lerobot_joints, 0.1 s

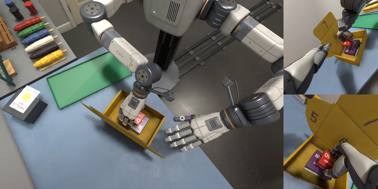R joints 91 -4 -88 71 54 -83 78, 613 135 907, 0 0 -100, 100 -1 0, 51, tips 15 13 124, 21 79 125, 4 78 125, -12 79 122, -27 75 109. L joints 94 75 -81 99 106 -58 -17, 566 338 994, 13 -11 -99, -76 63 -17, 30, tips 56 -104 75, 27 -143 97, 4 -153 102, -17 -145 97, -40 -123 85. Torso joints 586. Base. Camera 736 211 1537, -33 -15 -93, -53 85 5
{"right_j1.pos": 90.7, "right_j2.pos": -3.8, "right_j3.pos": -88.2, "right_j4.pos": 71.5, "right_j5.pos": 54.1, "right_j6.pos": -83.3, "right_j7.pos": 77.6, "right_grip.pos": 53, "right_thumb_x.pos": 15.2, "right_thumb_y.pos": 13.2, "right_thumb_z.pos": 124.2, "right_index_x.pos": 21.3, "right_index_y.pos": 79.0, "right_index_z.pos": 125.5, "right_middle_x.pos": 3.8, "right_middle_y.pos": 78.4, "right_middle_z.pos": 125.4, "right_ring_x.pos": -12.2, "right_ring_y.pos": 78.5, "right_ring_z.pos": 121.6, "right_little_x.pos": -27.2, "right_little_y.pos": 75.2, "right_little_z.pos": 109.3, "left_j1.pos": 94.1, "left_j2.pos": 74.6, "left_j3.pos": -81.1, "left_j4.pos": 98.7, "left_j5.pos": 106.0, "left_j6.pos": -57.5, "left_j7.pos": -17.4, "left_grip.pos": 31, "left_thumb_x.pos": 55.7, "left_thumb_y.pos": -103.6, "left_thumb_z.pos": 74.6, "left_index_x.pos": 26.6, "left_index_y.pos": -143.3, "left_index_z.pos": 96.9, "left_middle_x.pos": 4.0, "left_middle_y.pos": -153.0, "left_middle_z.pos": 102.0, "left_ring_x.pos": -17.5, "left_ring_y.pos": -144.8, "left_ring_z.pos": 97.3, "left_little_x.pos": -39.9, "left_little_y.pos": -122.7, "left_little_z.pos": 85.4, "t1.pos": 586.4, "forward.pos": 0.0, "left.pos": 0.0, "turn_left.pos": 0.0}

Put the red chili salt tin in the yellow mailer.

{"right_j1.pos": 89.6, "right_j2.pos": -3.5, "right_j3.pos": -91.0, "right_j4.pos": 71.8, "right_j5.pos": 53.7, "right_j6.pos": -80.9, "right_j7.pos": 79.4, "right_grip.pos": 37, "right_thumb_x.pos": 14.7, "right_thumb_y.pos": 25.5, "right_thumb_z.pos": 122.6, "right_index_x.pos": 21.2, "right_index_y.pos": 73.6, "right_index_z.pos": 125.1, "right_middle_x.pos": 4.0, "right_middle_y.pos": 72.5, "right_middle_z.pos": 124.3, "right_ring_x.pos": -12.1, "right_ring_y.pos": 76.7, "right_ring_z.pos": 121.4, "right_little_x.pos": -27.2, "right_little_y.pos": 75.1, "right_little_z.pos": 109.4, "left_j1.pos": 94.3, "left_j2.pos": 74.5, "left_j3.pos": -81.0, "left_j4.pos": 98.7, "left_j5.pos": 106.1, "left_j6.pos": -57.8, "left_j7.pos": -17.3, "left_grip.pos": 30, "left_thumb_x.pos": 55.5, "left_thumb_y.pos": -103.6, "left_thumb_z.pos": 74.6, "left_index_x.pos": 26.5, "left_index_y.pos": -143.4, "left_index_z.pos": 96.7, "left_middle_x.pos": 4.0, "left_middle_y.pos": -152.3, "left_middle_z.pos": 102.6, "left_ring_x.pos": -17.3, "left_ring_y.pos": -145.1, "left_ring_z.pos": 97.6, "left_little_x.pos": -40.0, "left_little_y.pos": -122.6, "left_little_z.pos": 85.5, "t1.pos": 584.6, "forward.pos": -0.1, "left.pos": 0.0, "turn_left.pos": 0.0}
